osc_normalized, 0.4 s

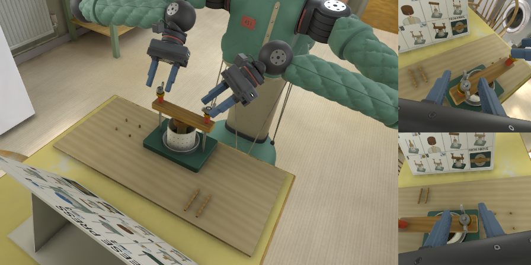R 722 -81 221, 71 14 -69, 19 -98 0, 47. L 717 84 219, 60 -51 -62, -65 -76 0, 48. Base. Camera 1281 327 704, -65 -31 -69, -50 86 9

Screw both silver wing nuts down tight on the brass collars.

[0.139, -0.126, 0.026, 0.014, -0.063, 0.063, 0.14, -0.032, 0.179, 0.029, -0.015, -0.015, 0.093, 0.13, 0.000, 0.000, 0.000]
